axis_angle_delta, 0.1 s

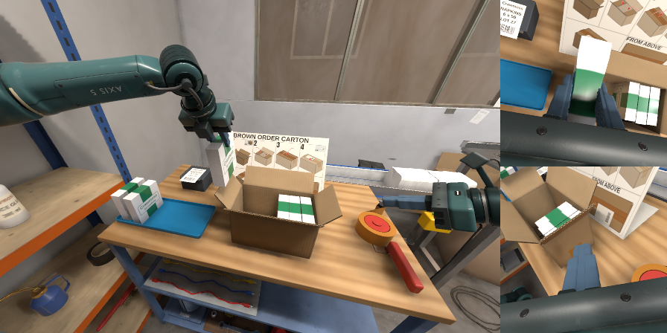R 470 -278 232, 53 71 -48, 80 -60 0, 0. L 541 155 334, 56 -8 -82, -7 -100 5, 28. Base. Head 8 30. Camera 119 12 507, 86 12 -50, 14 -99 0

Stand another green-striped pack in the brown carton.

right position: 0.0 0.0 0.0
left position: 0.0 -5.4 0.0; rotation: -1.00 0.03 -0.03 1.5; gripper: 2.6
base: 0.0 0.0 0.0
head: -0.1 0.0
